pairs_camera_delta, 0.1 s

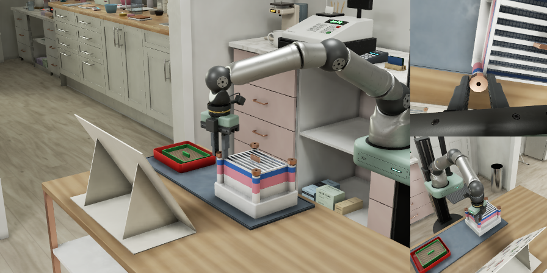R 45 48 1753, 3 94 33, 74 20 -64, 26. Base. Camera 771, -2 -94 -33

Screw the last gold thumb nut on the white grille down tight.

position x=+0 y=+0 z=+0 rotation rx=-0.3 ry=-11.3 rz=-3.9 grip=+10 | base forward=+0 left=+0 turn_left=+0.0
